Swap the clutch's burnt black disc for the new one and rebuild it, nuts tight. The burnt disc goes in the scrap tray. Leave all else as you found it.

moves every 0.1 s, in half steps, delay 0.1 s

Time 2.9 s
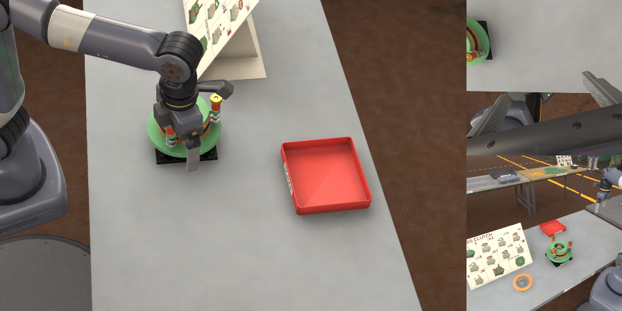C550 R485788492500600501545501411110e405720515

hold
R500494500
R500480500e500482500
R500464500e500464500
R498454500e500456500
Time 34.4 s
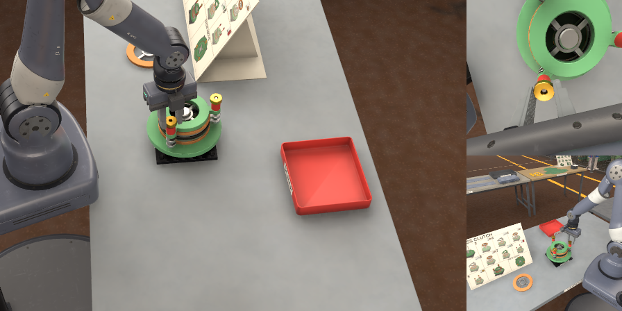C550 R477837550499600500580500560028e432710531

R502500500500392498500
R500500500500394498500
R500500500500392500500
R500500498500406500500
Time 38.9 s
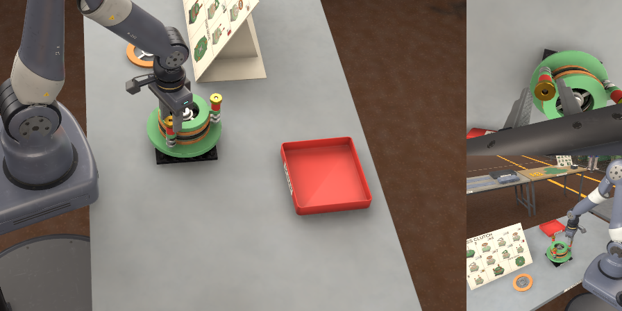C550 R477837550500600500439500579038e432710531

hold
hold
hold
R500498498500468500500
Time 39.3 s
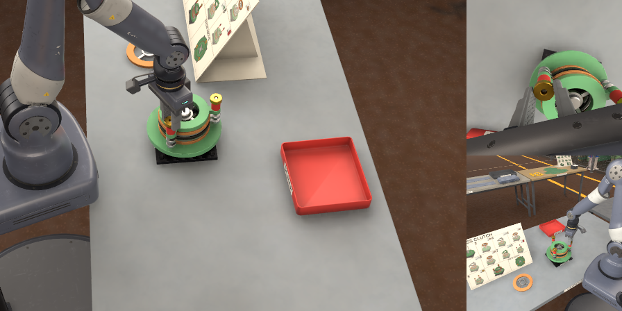C550 R477837550500600500439500579029e432710531

R500498498500422500500
R500498498498396500500
R500498496498390500500
R502498496500392500500
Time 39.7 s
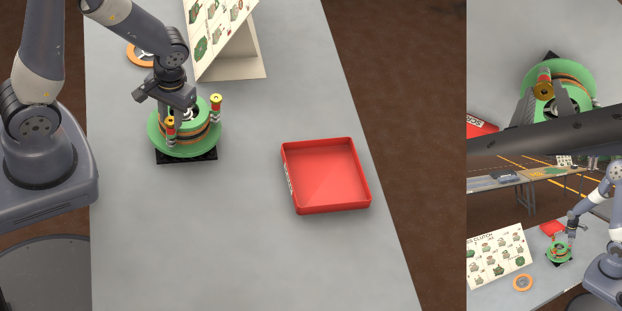C550 R477837550500600500405500532028e432710531

R502498496500392500500
R502498496498392500500
R502498496498390500500
R502498496498390500500
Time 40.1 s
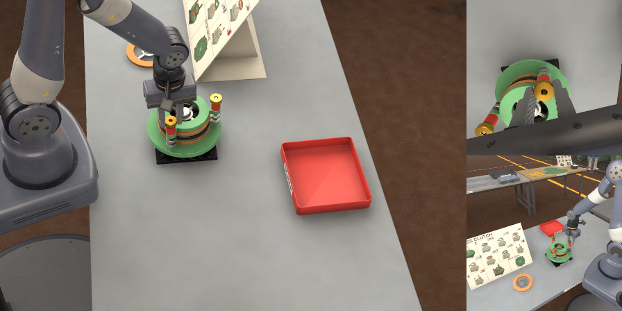C550 R477837550500600500412500453028e432710531

R504498496498392498500
R504498498498392498500
R504498498498390500500
R504498498498392500500
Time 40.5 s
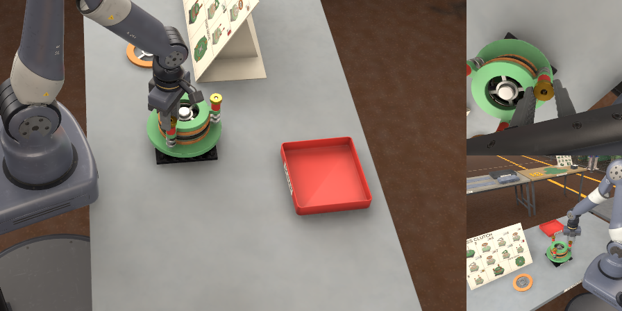C550 R476837550500600500475500403028e432710531

R504498498498390498500
R504498498500390498500
R504498498498392500500
R504498500498390498500
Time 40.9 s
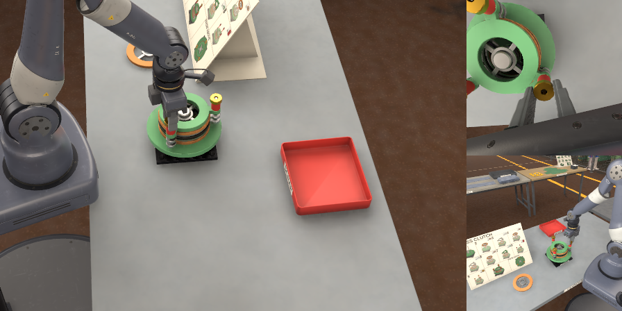C550 R477837550500600501553501415028e432710531

R504498500500390498500
R504498500500390498500
R504498500500390498500
R502498500500390498500
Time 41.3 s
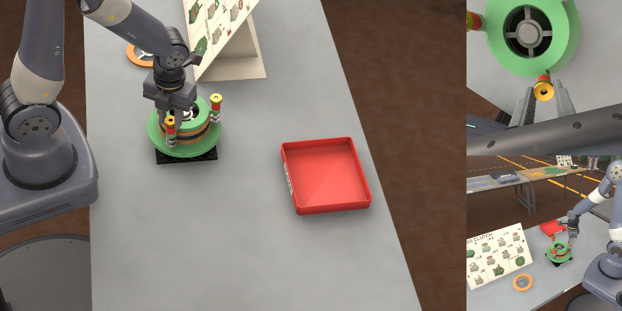C550 R477837550499600500598501481028e432710531

R502498500500388498500
R502498500500392498500
R502498500500392498500
R500498500498392500500
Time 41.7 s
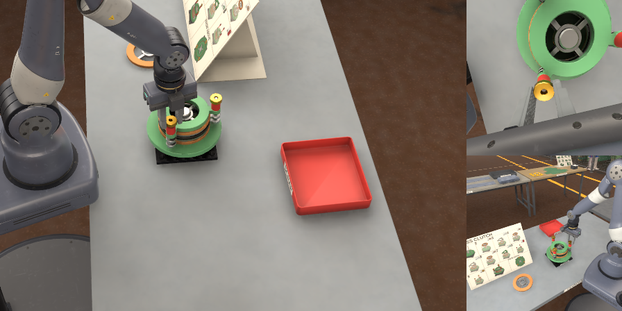C550 R477837550500600500580500560028e432710531

R500498500498390500500
R500500500500392500500
R500500498500396500500
R500498498500424500500
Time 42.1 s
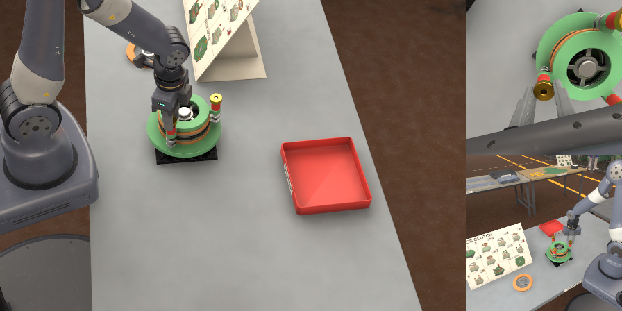C550 R477837550500600500510500599028e432710531

R500494498500468500500
hold
hold
hold
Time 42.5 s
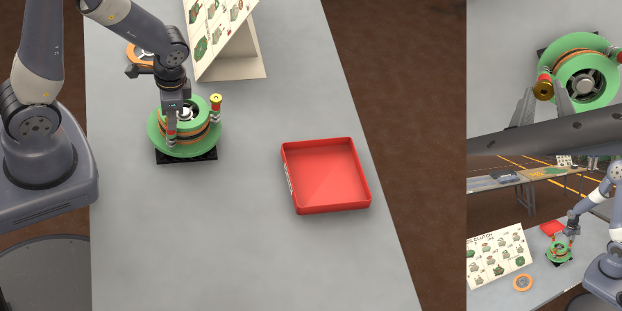C550 R477836550500600500487500599028e431709531

hold
hold
R500498498
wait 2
R500486498
R498472498500504500500
R494454506500520500500
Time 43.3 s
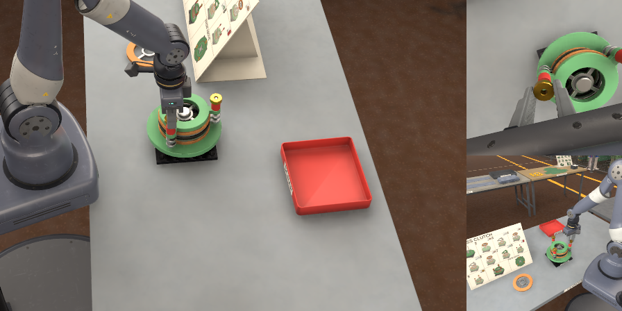C550 R477833550500600500488500599028e429709530

R487440521500542500500
R478446541500558500500
R469462558502568500500
R462478570502576500500
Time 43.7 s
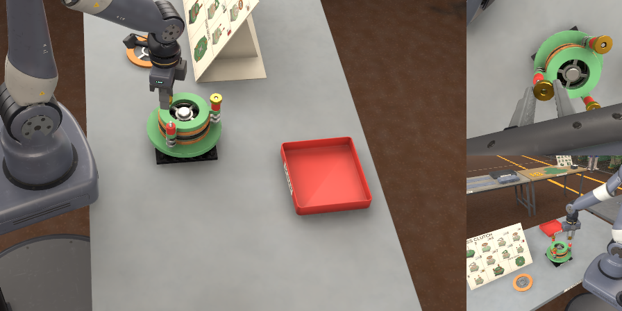C550 R472822558501600500528500596028e418707527

R460492574502582500500
R460502574502588502500
R460508572502592502500
R462518572502594500500
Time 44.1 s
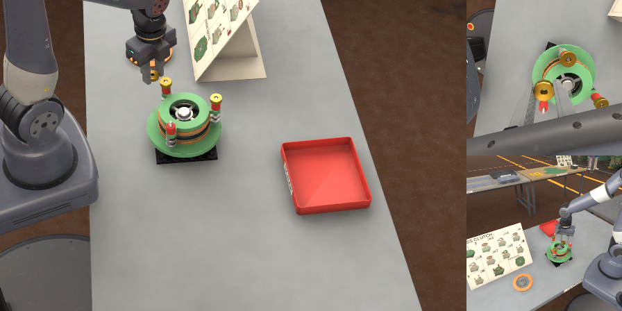C550 R463822575500600499581500558028e418707531

R462526570502596500500
R463538566504598502500
R469548558504596502500
R473560552502596500500
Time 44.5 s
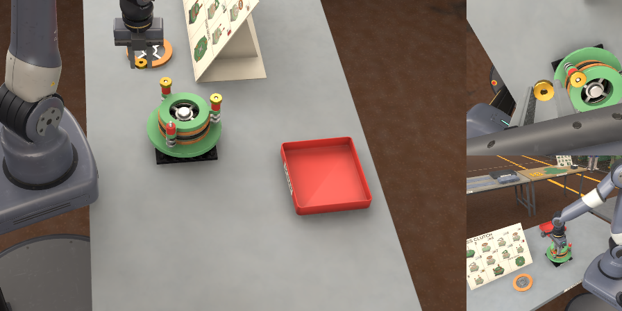C550 R456830589500600500599500488028e423709542

R476568543502594500500
R482574533502592500500
R485578525502588502500
R489582519502582502500
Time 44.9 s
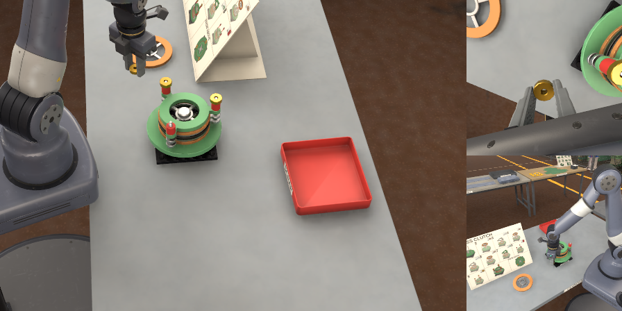C550 R451846597500600499568500427028e429716558

R493580512502576500500
R494578506502568500500
R496570502502554500500
R498556500502538500500
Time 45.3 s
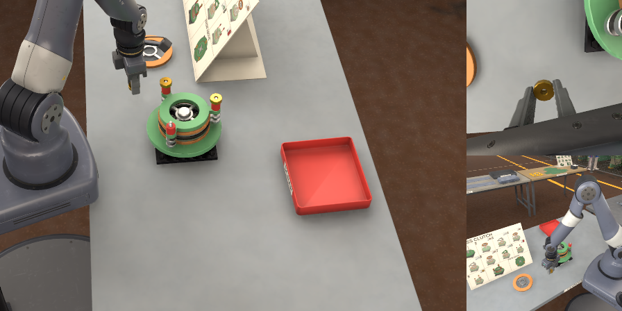C550 R450864599500600500524500403028e435727572

R500540500502522500500
R500526498
R500514498500502500500
R500506498
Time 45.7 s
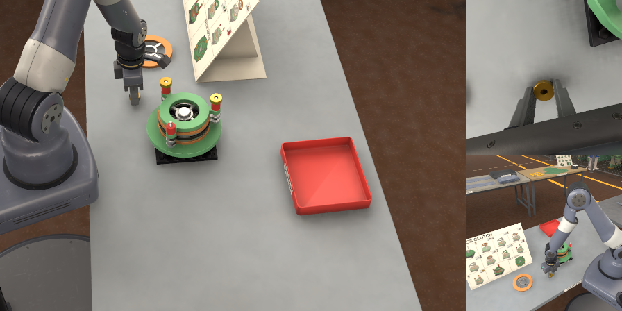C550 R450870600500600500514500401028e438731576

R500502498
hold
hold
R500498498
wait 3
R500500498500500500514
hold
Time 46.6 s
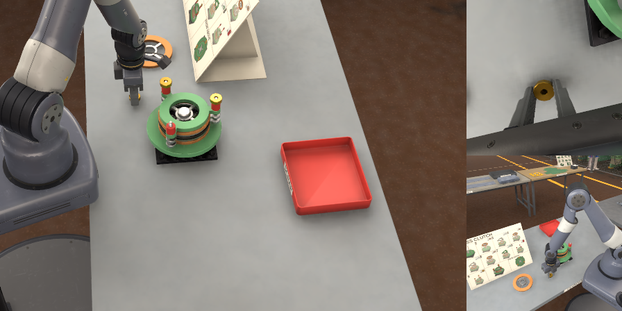C550 R450870600500600500514500401031e438731576

hold
hold
R500494498
R500486498
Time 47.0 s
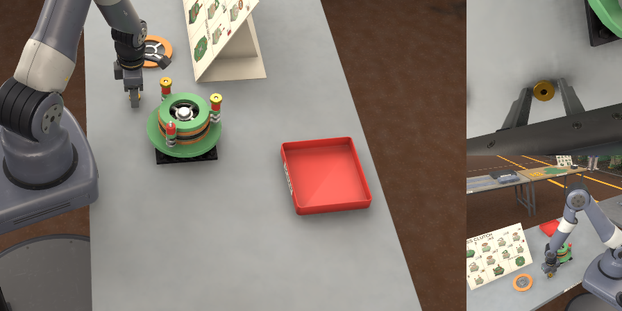C550 R450870600500600500514500401042e438731576

R500472498
R502450496500502500500
R504430494500506500500
R509412489500510500500
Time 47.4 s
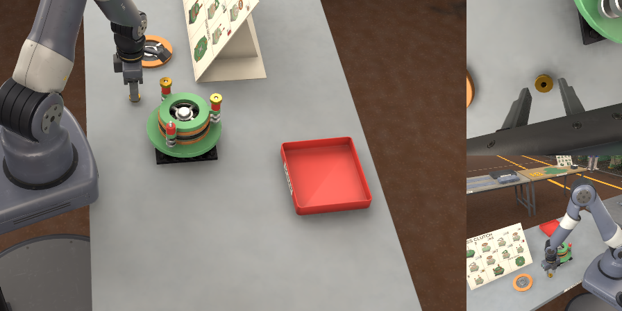C550 R450860599500600500512500401042e434724569

R515408485500512500500
R525408481500514500500
R535416472500514500500
R546420463500514500500
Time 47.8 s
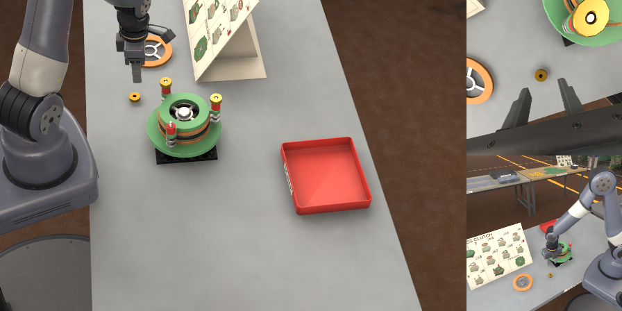C550 R456840595500600501502501400042e428714553

R554430457498514500500
R558440455498514500500
R556458457500512500500
R546482463500508498500
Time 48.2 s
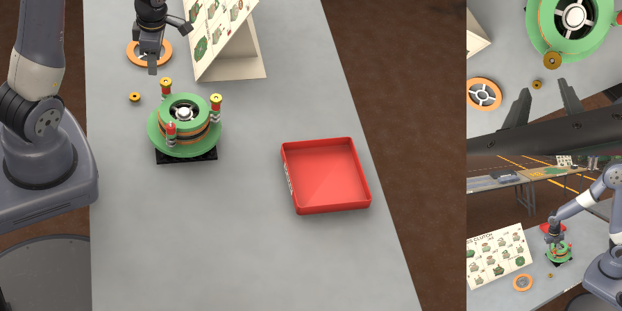C550 R468827586499600501492501400042e427710541

R533504474498504498500
R517516485498502500500
R508518494500502500500
hold
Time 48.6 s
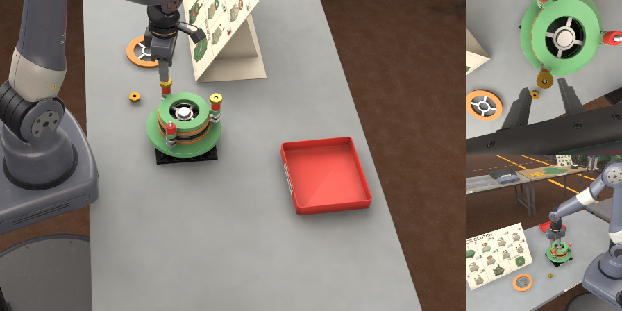C550 R472830583500600500489500401042e429711542

hold
hold
R498510498
R498522498
R498532498
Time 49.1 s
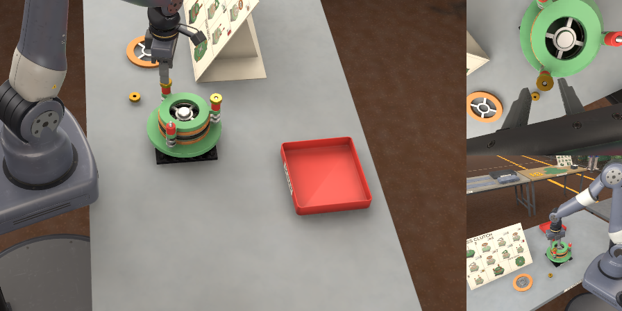C550 R472831582500600500489500401042e431711543

R500534498
R500524498
R500514500
hold
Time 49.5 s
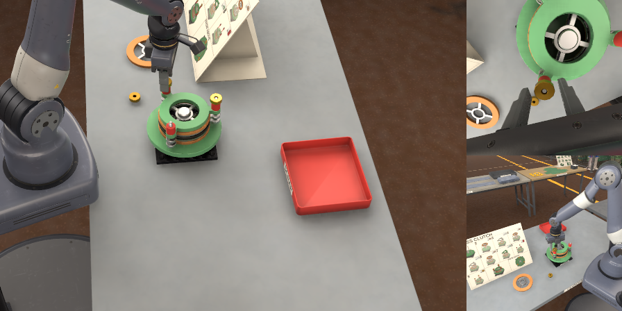C550 R472838582500600500489500401042e434713546

hold
R500498498500500500460
R500500498500500500460
R500500498500500500460
